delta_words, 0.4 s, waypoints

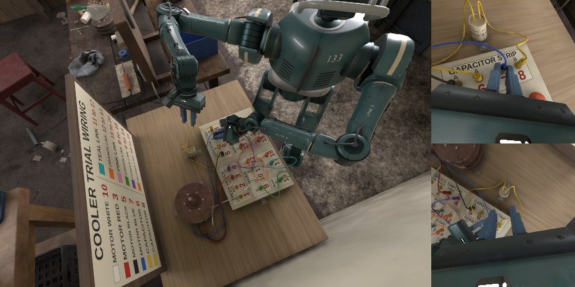R -146 616 370, -14 95 -29, -91 -1 40, 25. L -55 765 382, -71 70 11, 15 0 99, 12. Base. Camera 1598, -7 91 41, 100 8 0

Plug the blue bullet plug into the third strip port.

R up 1 L down 1 tipright 1 close 12 B500500500
